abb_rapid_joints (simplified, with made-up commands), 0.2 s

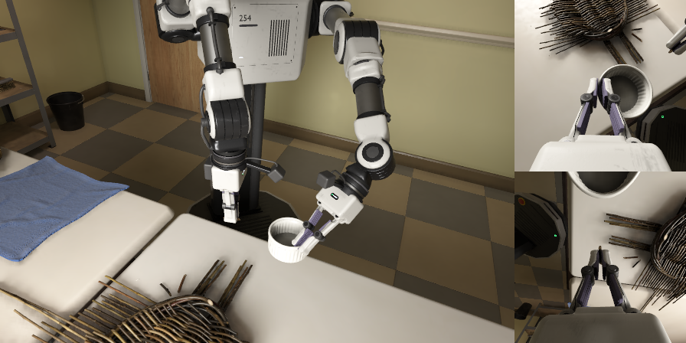R joints 124 1 89 3 -35 -61, 602 -239 131, 0 3 -100, 85 -53 -2, 4. L joints 97 -21 42 65 -45 -100, 715 -127 117, 17 -72 -67, -97 -23 0, 7. Torso joints 631. Camera 1154 -412 628, -77 31 -56, 35 94 4
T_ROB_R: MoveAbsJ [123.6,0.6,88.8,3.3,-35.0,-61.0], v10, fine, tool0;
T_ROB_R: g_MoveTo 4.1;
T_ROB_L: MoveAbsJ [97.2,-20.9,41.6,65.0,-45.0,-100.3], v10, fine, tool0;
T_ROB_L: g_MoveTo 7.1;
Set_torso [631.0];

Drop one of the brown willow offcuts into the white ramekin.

T_ROB_R: MoveAbsJ [122.6,-4.6,80.9,9.3,-41.0,-53.3], v300, fine, tool0;
T_ROB_R: g_MoveTo 0.3;
T_ROB_L: MoveAbsJ [97.2,-20.8,41.6,65.0,-45.1,-100.2], v10, fine, tool0;
T_ROB_L: g_MoveTo 0.0;
